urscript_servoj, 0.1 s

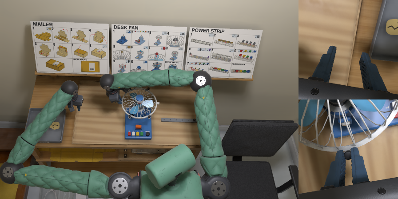R joints 120 -4 -102 90 -61 95 -2, 600 269 201, 0 -31 -95, -100 0 0, 11. L joints 108 87 -86 122 102 -107 -149, 543 532 198, 0 0 -100, 10 100 0, 40. Torso joints 507. Camera -361 220 1762, 53 -7 -85, -2 -100 7
servoj([2.0882, -0.0779, -1.7777, 1.5705, -1.0624, 1.6595, -0.0373]) # right
rq_move(229) # right
servoj([1.8773, 1.5165, -1.5094, 2.1303, 1.7733, -1.8693, -2.5984]) # left
rq_move(163) # left
set_torso([0.507])

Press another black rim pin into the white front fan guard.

servoj([2.0888, -0.0774, -1.7769, 1.5701, -1.0605, 1.6622, -0.0380]) # right
rq_move(206) # right
servoj([1.8774, 1.5171, -1.5094, 2.1315, 1.7731, -1.8690, -2.5979]) # left
